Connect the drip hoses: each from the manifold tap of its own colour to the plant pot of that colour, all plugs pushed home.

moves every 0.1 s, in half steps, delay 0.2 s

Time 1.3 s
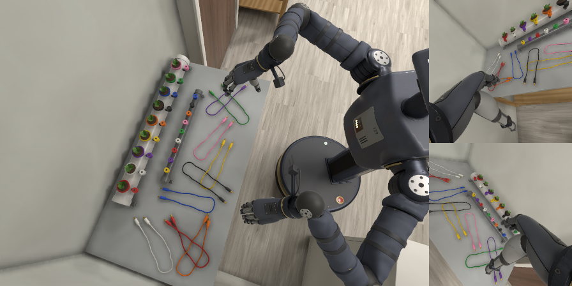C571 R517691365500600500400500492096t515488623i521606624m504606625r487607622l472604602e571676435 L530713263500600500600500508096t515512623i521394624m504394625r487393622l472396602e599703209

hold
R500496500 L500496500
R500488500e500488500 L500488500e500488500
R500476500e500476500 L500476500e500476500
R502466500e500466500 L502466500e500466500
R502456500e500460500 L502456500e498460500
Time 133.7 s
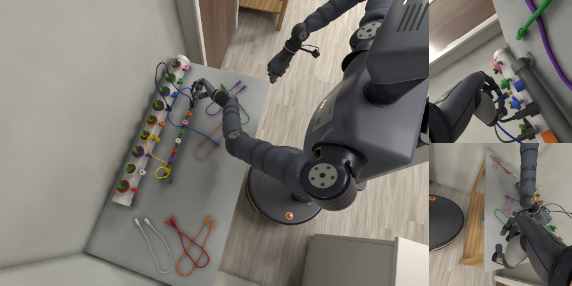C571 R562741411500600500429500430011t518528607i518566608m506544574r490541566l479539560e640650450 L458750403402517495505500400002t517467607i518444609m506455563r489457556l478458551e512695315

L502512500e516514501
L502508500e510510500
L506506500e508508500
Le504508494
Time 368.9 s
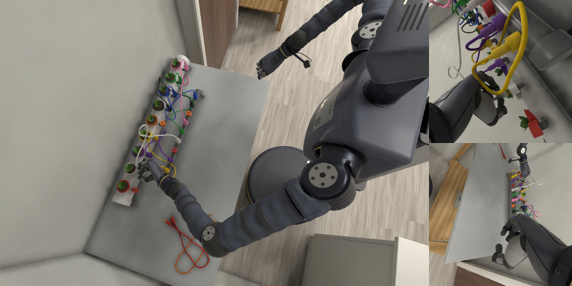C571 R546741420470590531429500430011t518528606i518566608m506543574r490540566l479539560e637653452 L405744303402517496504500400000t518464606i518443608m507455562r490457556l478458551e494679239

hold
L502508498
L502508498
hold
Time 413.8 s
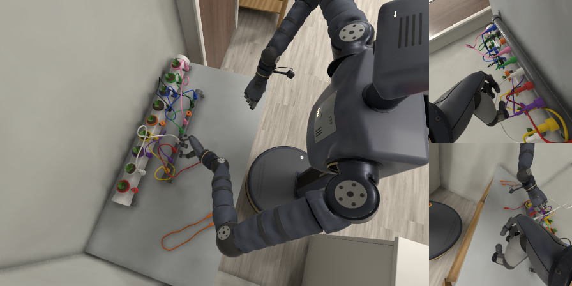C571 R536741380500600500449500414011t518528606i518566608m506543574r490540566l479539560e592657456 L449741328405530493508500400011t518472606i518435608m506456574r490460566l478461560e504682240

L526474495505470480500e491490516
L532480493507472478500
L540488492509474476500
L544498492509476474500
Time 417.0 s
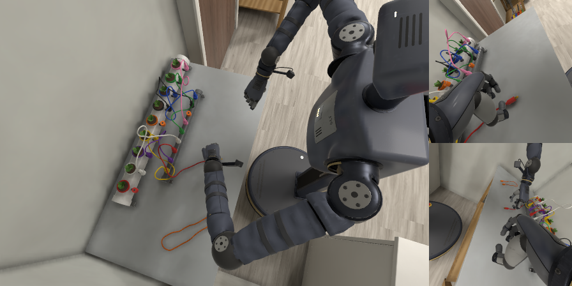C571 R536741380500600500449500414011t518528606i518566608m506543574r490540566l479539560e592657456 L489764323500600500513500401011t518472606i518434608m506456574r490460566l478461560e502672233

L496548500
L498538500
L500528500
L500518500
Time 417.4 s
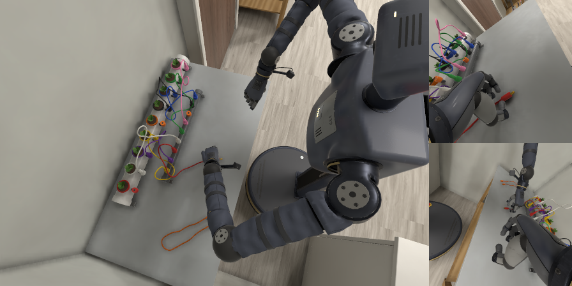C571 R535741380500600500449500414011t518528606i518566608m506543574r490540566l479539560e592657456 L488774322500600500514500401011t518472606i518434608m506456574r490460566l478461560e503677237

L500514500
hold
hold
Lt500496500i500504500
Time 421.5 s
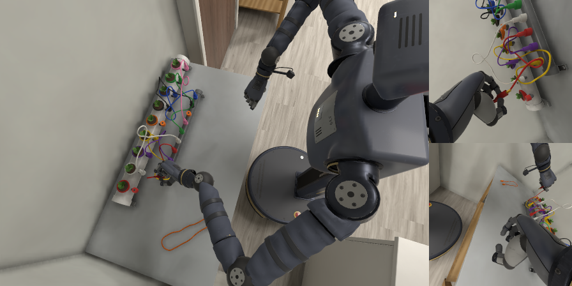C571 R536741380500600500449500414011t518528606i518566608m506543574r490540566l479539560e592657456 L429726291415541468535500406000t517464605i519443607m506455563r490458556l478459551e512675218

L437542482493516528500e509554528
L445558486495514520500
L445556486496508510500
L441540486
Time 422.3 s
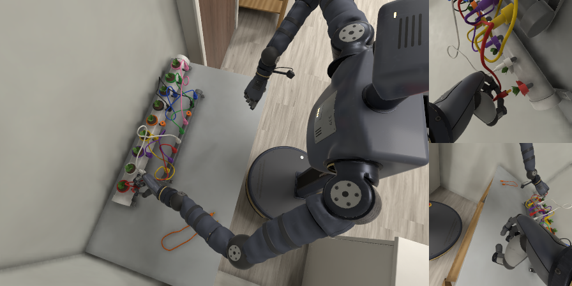C571 R535741380500600500449500414011t518528606i518566608m506543574r490540566l479539560e592657456 L402739284404518479522500402000t517464605i519443607m506455563r490458556l478459551e510689233

L488502498
L496504498
L500504500
L500504500
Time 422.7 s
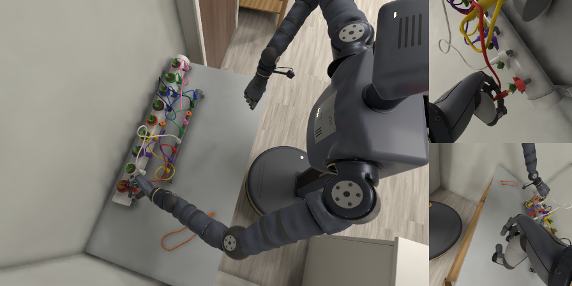C571 R536741380500600500449500414011t518528606i518566608m506543574r490540566l479539560e592657456 L397740283404518479522500402000t518464605i519443607m506455563r489457556l478458551e508688237

hold
hold
hold
L500504500
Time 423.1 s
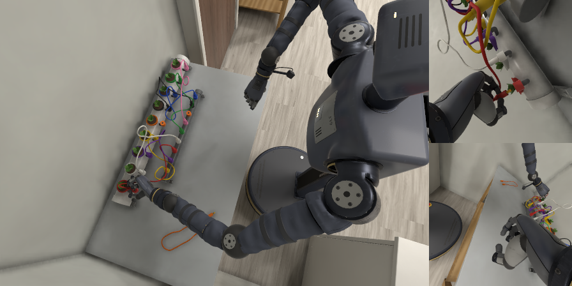C571 R536741380500600500449500414011t518528606i518566608m506543574r490540566l479539560e592657456 L397740283404518479522500402000t518464605i519443607m506455563r489457556l478458551e508688237

L498510502
L498514502
L498512500
L500508500
L504504502
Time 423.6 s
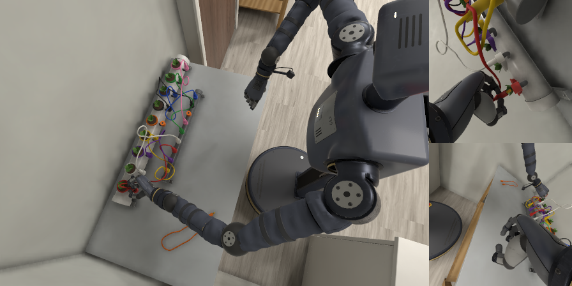C571 R536741380500600500449500414011t518528606i518566608m506543574r490540566l479539560e592657456 L397742283404518479522500402000t518464605i519443607m506455563r489457556l478458551e508689240

L504502498
L504502496
L504502500
L504502500
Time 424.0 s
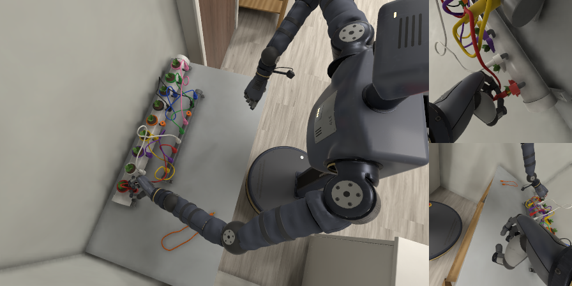C571 R536741380500600500449500414011t518528606i518566608m506543574r490540566l479539560e592657456 L397743283404518479522500402000t517464605i518443608m506455563r489457556l478458551e508689239

L504504498
L504506496
L504506498
L502508500
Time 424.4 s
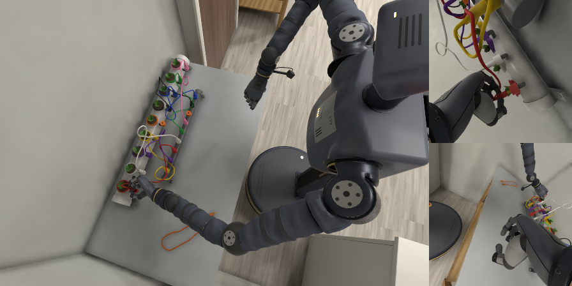C571 R536741380500600500449500414011t518528606i518566608m506543574r490540566l479539560e592657456 L398743283404517479522500402000t517464605i518443608m506455563r489457556l478458551e508690239

hold
hold
L502508498
hold
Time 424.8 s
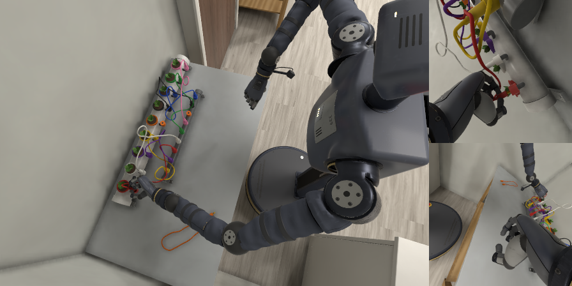C571 R536741380500600500449500414011t518528606i518566608m506543574r490540566l479539560e592657456 L398744283404517479522500402000t517464605i518443608m506455563r489457556l478458551e508690239

hold
L504510496
L506514494
L504516496
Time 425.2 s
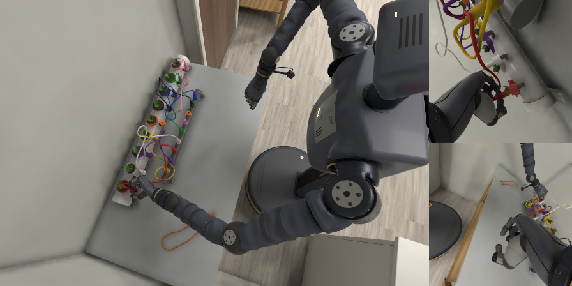C571 R536741380500600500449500414011t518528606i518566608m506543574r490540566l479539560e592657456 L398744283404517479522500402000t517464605i518443608m506455563r489457556l478458551e508690239

L500516498
L500516498
L504516496
hold
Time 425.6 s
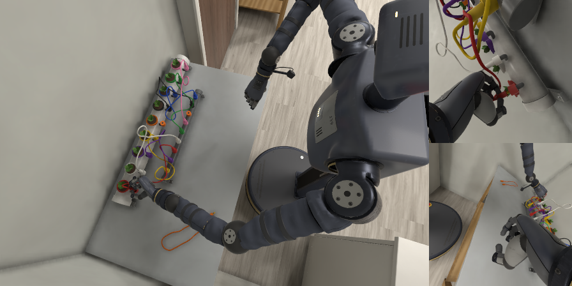C571 R536741380500600500449500414011t518528606i518566608m506543574r490540566l479539560e592657456 L398744283404517479522501402000t516464605i518443608m506455563r489457556l478458551e508690240

hold
hold
L506512494498508500500
L508512494498512500500
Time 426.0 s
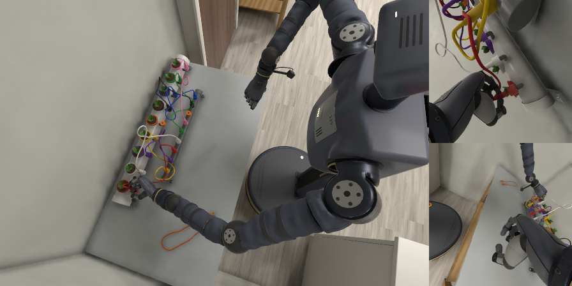C571 R536741380500600500449500414011t518528606i518566608m506543574r490540566l479539560e592657456 L398745283404517479522501402000t517464605i518443608m506455563r489457556l478458551e508690240

L502512494498496498500
L494512498500478498500
L498512500500488498500
L506512496498506498500
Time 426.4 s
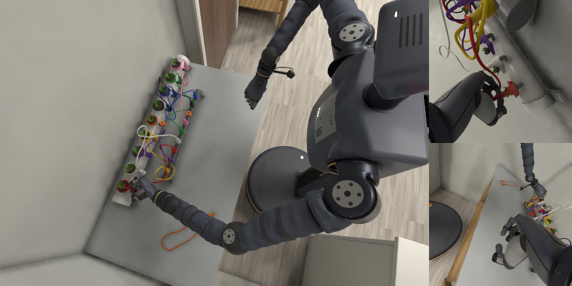C571 R536741380500600500449500414011t518528606i518566608m506543574r490540566l479539560e592657456 L398745283404517478522501402000t517464605i518442608m506455563r489457556l478458551e509691241

hold
hold
hold
hold
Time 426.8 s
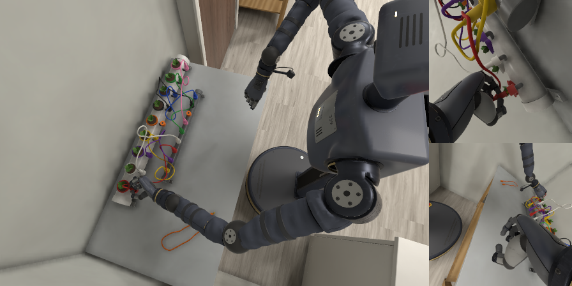C571 R536741380500600500449500414011t518528606i518566608m506543574r490540566l479539560e592657456 L398745283404517478522501402000t517464605i518442608m506455563r489457556l478458551e509691240

L502508496t503484491i504517489m500500501l500501500
L502504496t502492496i502509494m500501505r501501504l501502503
L502500496t501501500i500499498m500499507r501503506l501502506
L502498498t500505501i499495499m500501509r500502505l501502507
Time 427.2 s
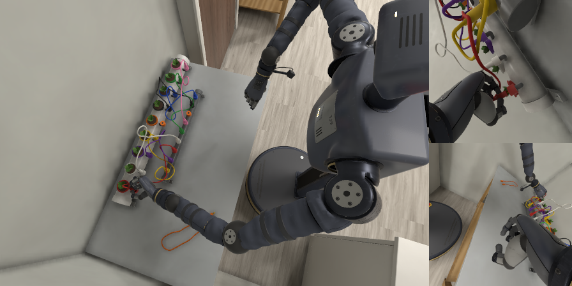C571 R536741380500600500449500414011t518528606i518566608m506543574r490540566l479539560e592657456 L398745283404517478522500402000t517464605i518442608m506456564r490457557l478459552e509691239

L504486502t500505501
L504474508t500504501i500497500m500501504r500500502
L502480506t500501500r500500502l500500502
L502492504500502500500r500500502
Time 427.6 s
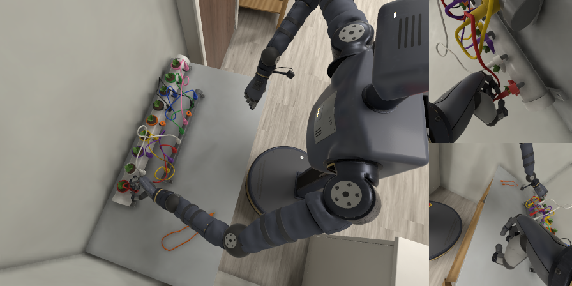C571 R535741380500600500449500414011t518528606i518566608m506543574r490540566l479539560e592657456 L399742283404517478522500402007t518469607i518437608m506457573r490460562l478461558e510690237

Li500501500r500500502
Lt500496500i500504500r500500502l501500500
Lt500495500i500505500
Li500505500
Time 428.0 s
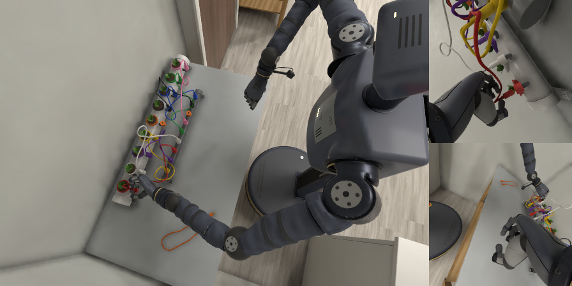C571 R535741380500600500449500414011t518528606i518566608m506543574r490540566l479539560e592657456 L399741284404517479521500402006t518468606i518438608m506457574r490460565l478461560e510690236

Li501505500
Li501505500
Lt500499500i501505500
Lt500498500i500505500
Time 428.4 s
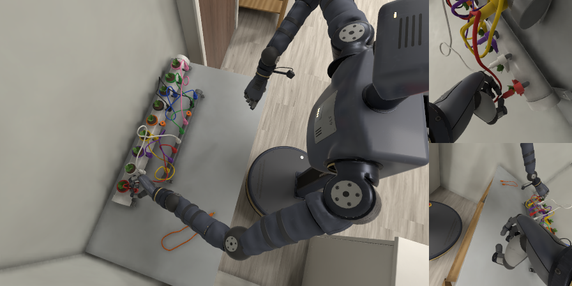C571 R536741380500600500449500414011t518528606i518566608m506543574r490540566l479539560e592657456 L399741284404517479521500402000t517464606i519444608m506457574r490460566l479461560e510690236

Lt500497500
Lt500498498i500503498
Lt501497497i501504497m500500499r500500499l500500499
L500502498t500495497i501506496m500500498r500500498l500500498
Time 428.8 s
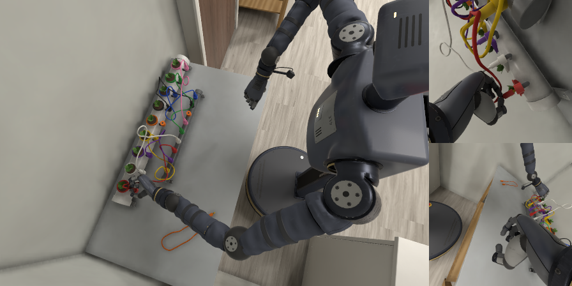C571 R536741380500600500449500414011t518528606i518566608m506543574r490540566l479539560e592657456 L399741284404517479521500402000t517463607i519447609m506457574r490460566l479461560e510690236

L500508498m500500497r500500497
L502514496t501493497i502507496l500500498
L502516496m500500498r500499498l500499498
Lt502492496i501508495m500500498r500499498
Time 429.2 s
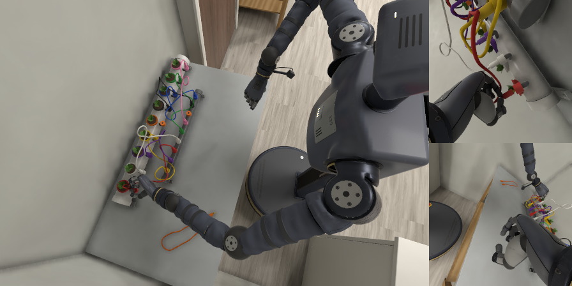C571 R536741380500600500449500414011t518528606i518566608m506543574r490540566l479539560e592657456 L399741284404517479521500402000t516464606i519447608m507457571r490460563l479461558e510690237

hold
Lt502491495i501510494m500500498l501500499
hold
Lt502490495i502511494r500500499l500500499
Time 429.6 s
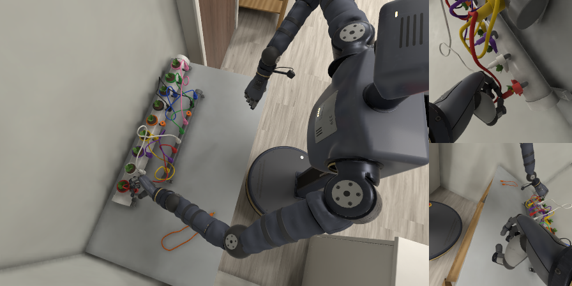C571 R536741380500600500449500414011t518528606i518566608m506543574r490540566l479539560e592657456 L399742284404517479521500402000t517464606i519447609m507457569r490459561l478460556e509690237

hold
L502516498t501489494i501512492m500499499r500499499l500500499
L502522498t501488493i501513491r500499499
L504526498
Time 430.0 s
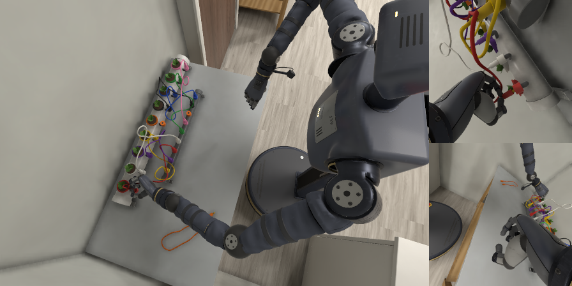C571 R536741380500600500449500414011t518528606i518566608m506543574r490540566l479539560e592657456 L399741284404516479521501402000t517463607i520447609m507456568r490459560l478460555e509690237

L508532496t502487492i502514490m500500499r500500499l500499499
L508536494
L504538494t503486492i503515490m500500499r500500499
L500538496t503485491i503516489m500500499l501500499
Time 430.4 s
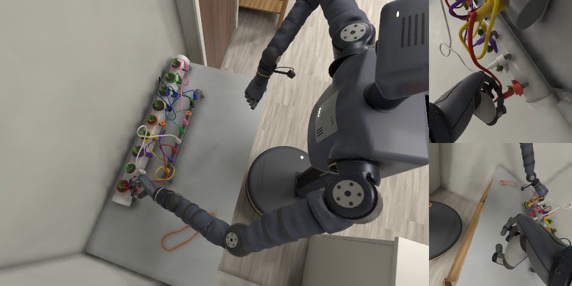C571 R536741380500600500449500414011t518528606i518566608m506543574r490540566l479539560e592657456 L399742284403515479521501402000t517463606i519446609m507456567r490458559l478459554e509690238

L502538496
L504538496t503484491i504517488m500500499r499499499
L506538496t503483490i504517487m500500499l500500499
hold
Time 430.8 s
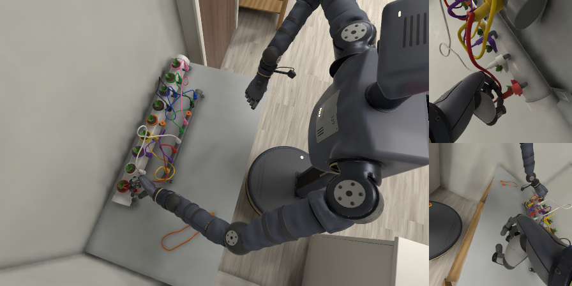C571 R536741380500600500449500414011t518528606i518566608m506543574r490540566l479539560e592657456 L399742284403515479521501402000t516463606i519446609m507456566r490458559l479459553e509690239

Lt504482489i505519486m500500499r500500499
hold
Lt504481488i505520485m500499499r500500498l500499499
L508538498
L512538500
L514538497t504480487i505521484m500500499r500499499
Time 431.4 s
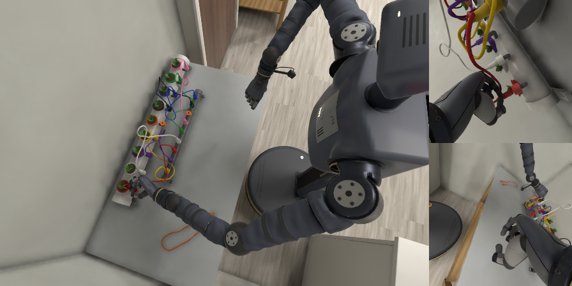C571 R536741380500600500449500414011t518528606i518566608m506543574r490540566l479539560e592657456 L399742284403515479521501402000t516462607i519446610m507455564r490458557l478458552e509690239

L514538495
L508538496
L502532496
L502532498
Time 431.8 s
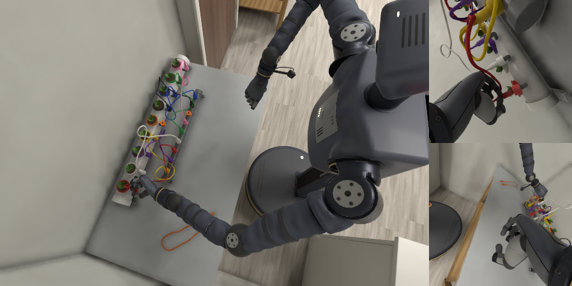C571 R536741380500600500449500414011t518528606i518566608m506543574r490540566l479539560e592657456 L400743284403515479521501402000t516461607i518446610m507455563r490457556l478458551e510691238

L502534500
L504534500
L506534498
hold
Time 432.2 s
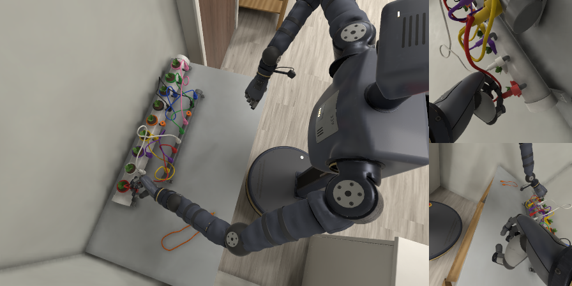C571 R536741380500600500449500414011t518528606i518566608m506543574r490540566l479539560e592657456 L400743284403515479522501402000t516461607i518446610m507455563r490457556l478458551e510691239

hold
hold
L504516498
L500500500i505521483
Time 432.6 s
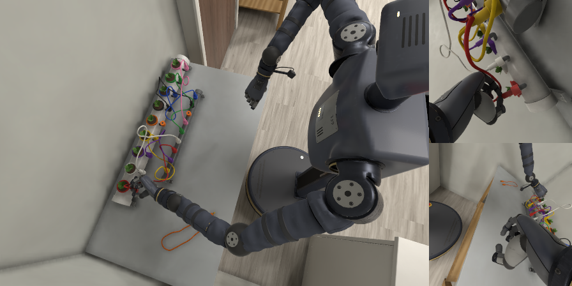C571 R536741380500600500449500414011t518528606i518566608m506543574r490540566l479539560e592657456 L400743284403515479521501402000t516461607i518446610m507455563r490457556l478458551e510691238

L498498500t504487491i504515488m500501502r500501502l501501501
L500498500t502498497i501502494m500501506r500501503l501501503
Lt501506501i499493497m499501510r500502508l501502504
Lt501507501i499491498r500501505l501502507
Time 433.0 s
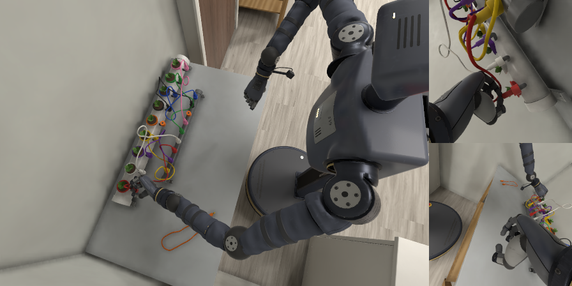C571 R535741380500600500449500414011t518528606i518566608m506543574r490540566l479539560e592657456 L400743284404518479521500402000t517462606i519446609m507456565r490458558l478459552e510691236

Lt500507501i499492501
Lt500503500i499497501m500500502r500500502
Lr500500502
L504498500l500500501
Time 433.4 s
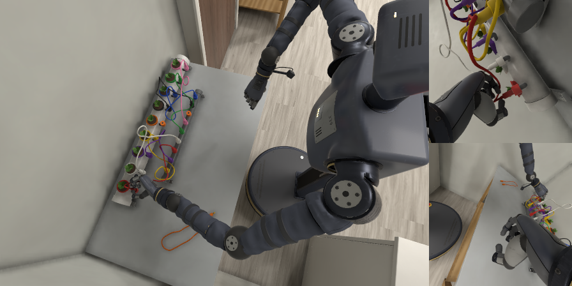C571 R535741380500600500449500414011t518528606i518566608m506543574r490540566l479539560e592657456 L400743284404517479521500402007t517469607i518437608m506456573r490459563l479461559e510690236

L522492505r500500501
L542482508r500501501
L556464508502500494500
L564448510503500486500t500501500i500499500r500501501e519466429
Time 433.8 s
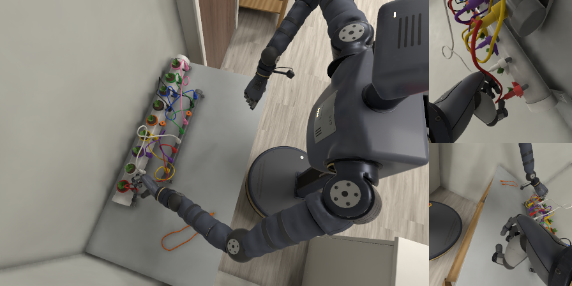C571 R535741380500600500449500414011t518528606i518566608m506543574r490540566l479539560e592657456 L404741285404518479521500402007t517469607i518437608m506457574r490459565l479461560e513692232

L576452509505502478500t500503500i500497500e507442430
L590472505505502474500e509436432
L600492500505504470500e514440437
L602502496507502466500e516444445
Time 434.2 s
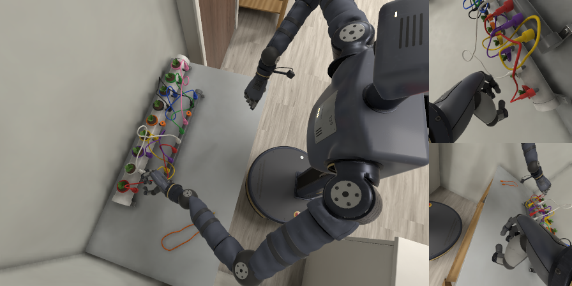C571 R536741380500600500449500414011t518528606i518566608m506543574r490540566l479539560e592657456 L421732287407532481520500402010t517471607i518435608m506457574r490460566l479461560e516682217

L600504494507502464500e514448455
L594506494507502464500
L588506495507502462500
L582508495507500462500
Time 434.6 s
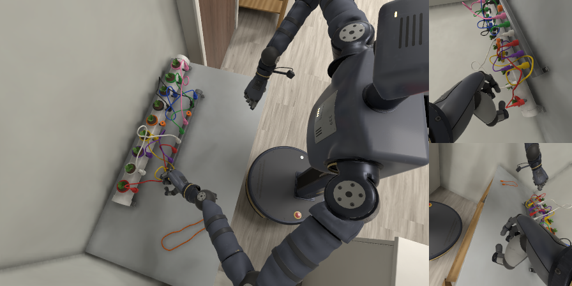C571 R536741380500600500449500414011t518528606i518566608m506543574r490540566l479539560e592657456 L443734286418555485518500402011t517472607i518435608m506457574r490460566l479461560e520671206

L578508493507500464500
L576508493507500464500
L572508495507500462500
L568508497507502462500
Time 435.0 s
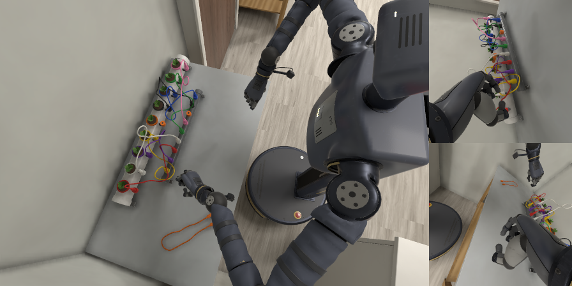C571 R536741380500600500449500414011t518528606i518566608m506543574r490540566l479539560e592657456 L461736285435575488518500402011t517472607i518435608m506457574r490460566l479461560e523663201

L566508496507502464500e500462494
L564508496507500464500
L562508496505500464500
L562508496505500464500
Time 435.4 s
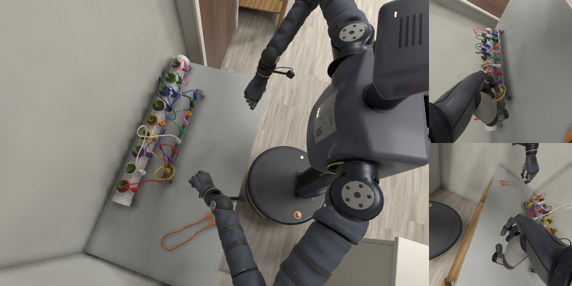C571 R536741380500600500449500414011t518528606i518566608m506543574r490540566l479539560e592657456 L476738285457590493517500401011t517472607i518435608m506457574r490460566l479461560e524655199

L560508496507500462500
L558508496507500462500e500480498
L552508498505500468500e506500496
L548508498505500472500e512510492
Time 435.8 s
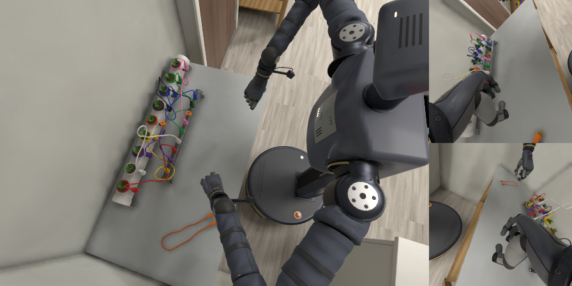C571 R536741380500600500449500414011t518528606i518566608m506543574r490540566l479539560e592657456 L489740284483598497517500401011t517472607i518435608m506457574r490460566l479461560e524650198

L538506499503500478500e512508490
L528504499501500486500e508510496
L518504499502500492500e508510496
L510502500e506504496
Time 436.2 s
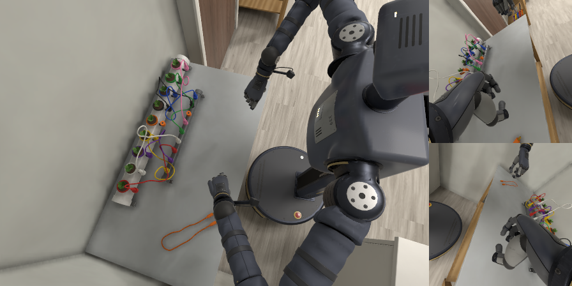C571 R536741380500600500449500414011t518528606i518566608m506543574r490540566l479539560e592657456 L499741284498600500516500401011t517472607i518435608m506457574r490460566l479461560e526652197

hold
hold
hold
B500500504
B500500514
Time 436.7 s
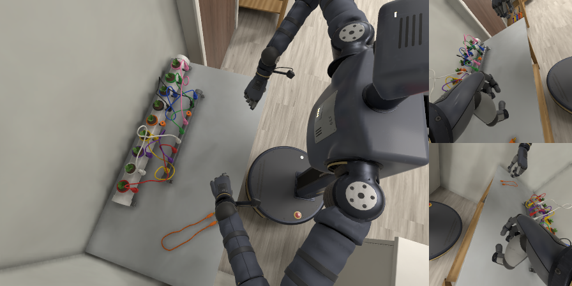C571 R536741380500600500449500414011t518528606i518566608m506543574r490540566l479539560e592657456 L500742284500600500517500401011t517472607i518435608m506457574r490460566l479461560e527652196

B500500529
L500500498 B500500543
R498500496 L500500496 B500500554
B500500564
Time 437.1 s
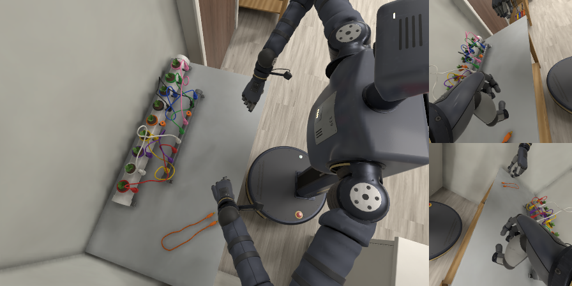C571 R531741375500600500455500411011t518528606i518566608m506543574r490540566l479539560e581657454 L502742276500600500524500403011t517472607i518435608m506457574r490460566l479461560e536652191

L502500498 B500500571
B500500575
B500500575
B500500574
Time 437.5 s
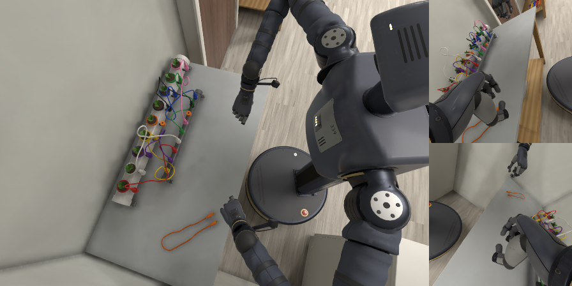C571 R520741359500600500474500403011t518528606i518566608m506543574r490540566l479539560e553657447 L513742256500600500543500410011t517472607i518435608m506457574r490460566l479461560e562652180

B500500570
B500500563
B500500553
B500500541
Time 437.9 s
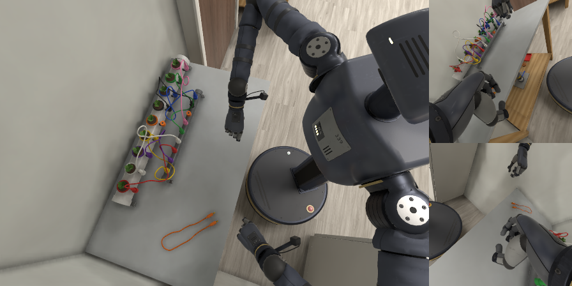C571 R513741341500600500495500400011t518528606i518566608m506543574r490540566l479539560e527657434 L527742239500600500561501421011t517472607i518435608m506457574r490460566l479461560e591652175

B500500528
R500500502 L498500502 B500500513
R500500504
hold
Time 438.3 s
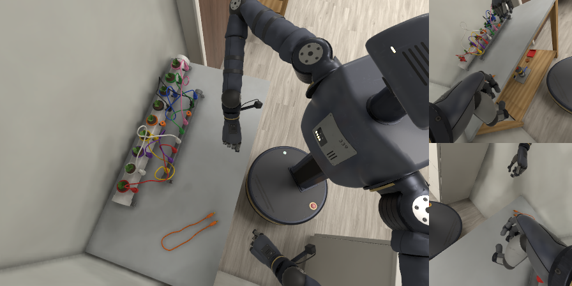C571 R511741332500600500504500400011t518528606i518566608m506543574r490540566l479539560e516657427 L534742232500600500568501427011t517472607i518435608m506457574r490460566l479461560e604652174

hold
hold
L500500500
hold
